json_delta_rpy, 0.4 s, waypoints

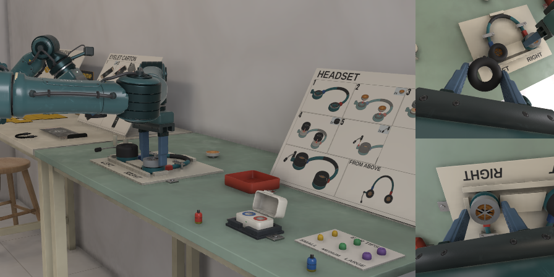R 542 -172 41, 0 -1 -100, 7 100 0, 61. L 540 63 144, 42 -44 -79, -72 -70 0, 58. Camera -391 -1225 349, 72 67 -18, 68 -73 1

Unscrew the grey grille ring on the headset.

{"right": {"position": {"x": 0.1, "y": -0.1, "z": 0.1}, "rotation": {"roll": 0.3, "pitch": -0.2, "yaw": -51.5}}, "left": {"position": {"x": 0.0, "y": -0.1, "z": 0.0}, "grip": 0.45}}
